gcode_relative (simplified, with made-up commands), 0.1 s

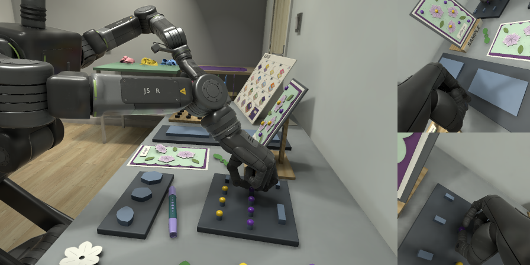R 694 -282 20, 0 0 -100, 99 -17 0, 0, tips 18 36 106, 20 57 108, 6 45 63, -10 41 57, -22 42 51. L 503 137 113, 0 0 -100, -82 57 0, 0, tips 21 -44 80, 18 -46 124, 7 -44 75, -10 -40 66, -22 -39 60. Base. Camera 644 -815 325, -11 94 -32, 99 13 3

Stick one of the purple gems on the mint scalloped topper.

T1 G91 G1 X-0.2 Y0.1 Z2.6 A0.0 B0.0 C0.0 S0.5
